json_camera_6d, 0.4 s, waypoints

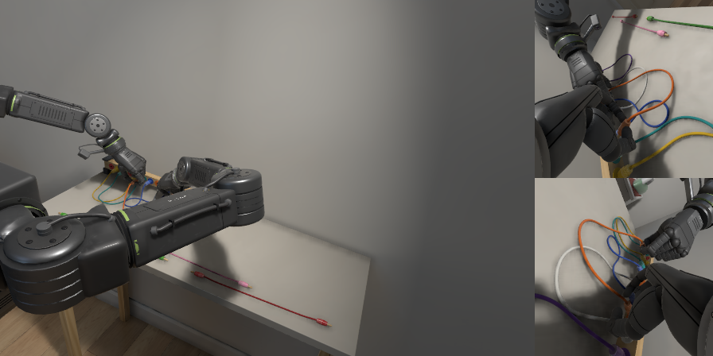R -291 60 1041, -3 60 80, -91 -34 22, 12, tips 18 21 90, 15 54 91, 6 38 53, -9 36 47, -18 35 43. L -406 18 1037, -8 73 67, -93 -30 21, 2, tips 14 -27 91, 15 -47 92, 6 -37 55, -8 -35 49, -18 -34 44. Base. Camera 647, 16 -85 -50
{"right": {"position": [-0.291, 0.060, 1.041], "rotation": [-0.408, 0.727, -0.552, -0.913, -0.342, 0.224], "gripper": 0.012, "thumb": [0.018, 0.021, 0.090], "index": [0.015, 0.054, 0.091], "middle": [0.006, 0.038, 0.053], "ring": [-0.009, 0.036, 0.047], "little": [-0.018, 0.035, 0.043]}, "left": {"position": [-0.406, 0.018, 1.037], "rotation": [-0.357, 0.609, -0.708, -0.930, -0.300, 0.211], "gripper": 0.002, "thumb": [0.014, -0.027, 0.091], "index": [0.015, -0.047, 0.092], "middle": [0.006, -0.037, 0.055], "ring": [-0.008, -0.035, 0.049], "little": [-0.018, -0.034, 0.044]}, "base": [0.000, 0.000, 0.000]}

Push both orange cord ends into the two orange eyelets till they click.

{"right": {"position": [-0.292, 0.060, 1.039], "rotation": [-0.410, 0.735, -0.541, -0.912, -0.344, 0.223], "gripper": 0.008, "thumb": [0.015, 0.025, 0.090], "index": [0.014, 0.054, 0.091], "middle": [0.005, 0.037, 0.061], "ring": [-0.008, 0.034, 0.053], "little": [-0.017, 0.032, 0.048]}, "left": {"position": [-0.406, 0.018, 1.037], "rotation": [-0.357, 0.610, -0.708, -0.930, -0.300, 0.211], "gripper": 0.000, "thumb": [0.014, -0.031, 0.089], "index": [0.016, -0.043, 0.090], "middle": [0.006, -0.037, 0.055], "ring": [-0.008, -0.035, 0.049], "little": [-0.018, -0.034, 0.045]}, "base": [0.000, 0.000, 0.000]}
